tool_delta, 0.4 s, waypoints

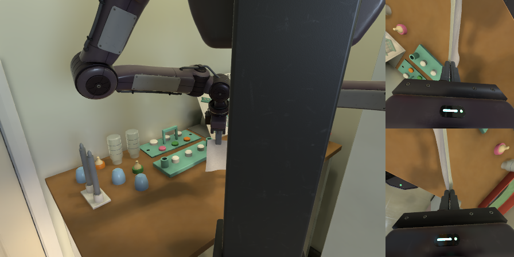R 239 403 763, 4 97 24, 14 -24 96, 2. L 85 404 786, 3 97 24, -15 24 -96, 2. Base. Camera 556, -1 41 91, 100 1 0

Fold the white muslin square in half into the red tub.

R500500500500500500498 L500500501500501500498 B500500378
